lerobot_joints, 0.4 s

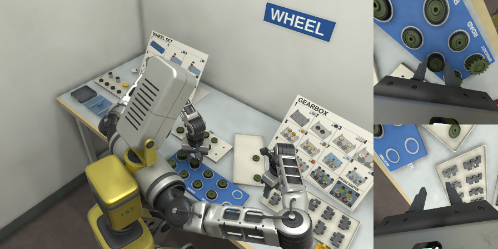R joints 124 56 -122 109 -74 82 -46, 416 -265 121, 0 0 -100, 100 5 0, 48. L joints 115 23 -119 124 100 -62 138, 316 64 44, 0 0 -100, -71 70 0, 39. Torso joints 321. Base. Camera -215 -588 1045, 44 59 -68, 80 -60 0
{"right_j1.pos": 123.8, "right_j2.pos": 56.0, "right_j3.pos": -121.8, "right_j4.pos": 109.0, "right_j5.pos": -73.6, "right_j6.pos": 81.8, "right_j7.pos": -45.9, "right_grip.pos": 44, "left_j1.pos": 115.3, "left_j2.pos": 22.6, "left_j3.pos": -119.4, "left_j4.pos": 124.1, "left_j5.pos": 100.1, "left_j6.pos": -62.0, "left_j7.pos": 138.4, "left_grip.pos": 35, "t1.pos": 320.5, "forward.pos": 0.0, "left.pos": 0.0, "turn_left.pos": 0.0}

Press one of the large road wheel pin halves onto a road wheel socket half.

{"right_j1.pos": 123.6, "right_j2.pos": 55.8, "right_j3.pos": -121.8, "right_j4.pos": 108.6, "right_j5.pos": -73.5, "right_j6.pos": 81.8, "right_j7.pos": -46.1, "right_grip.pos": 44, "left_j1.pos": 113.5, "left_j2.pos": 21.9, "left_j3.pos": -120.7, "left_j4.pos": 123.5, "left_j5.pos": 97.9, "left_j6.pos": -60.9, "left_j7.pos": 139.2, "left_grip.pos": 0, "t1.pos": 320.0, "forward.pos": 0.0, "left.pos": 0.0, "turn_left.pos": 0.0}
